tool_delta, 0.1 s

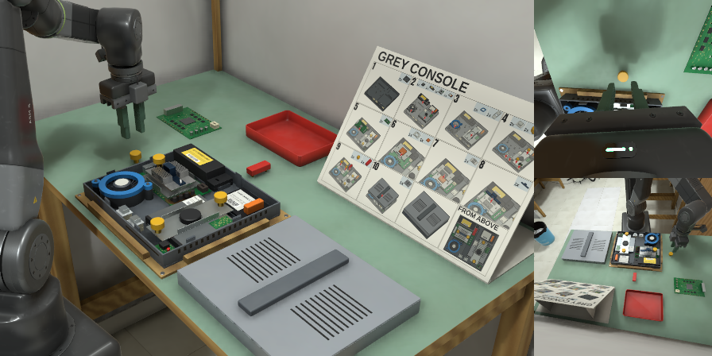R -285 660 1294, 0 100 0, 67 0 75, 28. Base. Camera 734, 0 52 86, 100 0 0

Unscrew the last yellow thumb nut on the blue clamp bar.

R495499481500500515500 B500500500
